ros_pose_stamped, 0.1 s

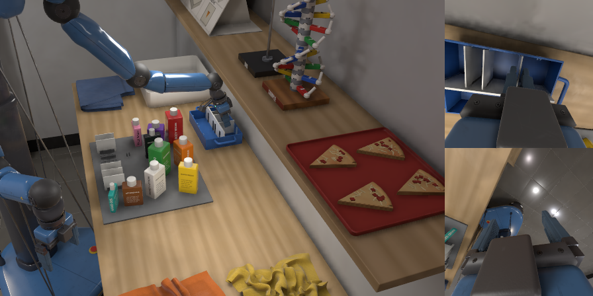R 439 -299 152, 0 0 -100, 0 -100 0, 94. L 496 653 65, 20 21 -96, 72 -69 0, 14. Base. Camera 1169 -848 1133, -33 73 -59, 90 44 4
right_pose: {position: {x: 0.4389, y: -0.2986, z: 0.1521}, orientation: {x: 1.000, y: 0.000, z: 0.000, w: 0.000}}
right_gripper: {position: 0.0940}
left_pose: {position: {x: 0.4958, y: 0.6530, z: 0.0652}, orientation: {x: -0.909, y: -0.390, z: -0.135, w: 0.057}}
left_gripper: {position: 0.0138}
base: {forward: 0.0000, left: 0.0000, turn_left: 0.000}

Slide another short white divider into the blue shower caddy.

right_pose: {position: {x: 0.4388, y: -0.2988, z: 0.1521}, orientation: {x: 1.000, y: 0.000, z: 0.000, w: 0.000}}
left_pose: {position: {x: 0.4960, y: 0.6530, z: 0.0728}, orientation: {x: -0.909, y: -0.390, z: -0.136, w: 0.057}}
base: {forward: -0.0001, left: 0.0000, turn_left: 0.000}
